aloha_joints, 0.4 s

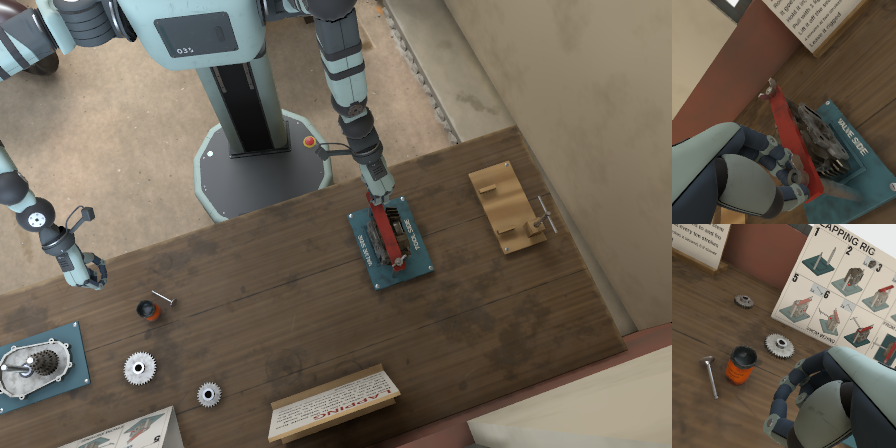R joints 106 66 55 102 27 4 -48, 538 -284 113, 0 37 -93, 100 -2 -1, 0, tips 14 33 90, 17 42 91, 6 37 57, -8 35 51. L joints 144 8 -12 132 6 24 10, 438 324 149, -2 1 -100, -91 -41 1, 10, tips 12 -28 105, 20 -52 106, 5 -48 105, -8 -34 55. Torso joints 806. Base. Camera 879 213 1335, -31 2 -95, 12 99 -2
[2.521, 0.141, -0.216, 2.301, 0.110, 0.418, 0.179, 0.12, 0.012, -0.028, 0.105, 0.020, -0.052, 0.106, 0.005, -0.048, 0.105, -0.008, -0.034, 0.055, 1.845, 1.158, 0.952, 1.781, 0.468, 0.078, -0.846, 0.00, 0.014, 0.033, 0.090, 0.017, 0.042, 0.091, 0.006, 0.037, 0.057, -0.008, 0.035, 0.051, 0.806, 0.000, 0.000, 0.000]

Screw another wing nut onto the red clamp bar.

[2.581, 0.473, -0.413, 2.170, -0.366, 0.117, -0.933, 0.00, 0.014, -0.042, 0.100, 0.019, -0.044, 0.103, 0.005, -0.044, 0.103, -0.008, -0.034, 0.051, 1.844, 1.158, 0.952, 1.778, 0.467, 0.075, -0.847, 0.00, 0.015, 0.036, 0.089, 0.017, 0.040, 0.090, 0.006, 0.037, 0.057, -0.008, 0.035, 0.051, 0.805, 0.000, 0.000, 0.000]
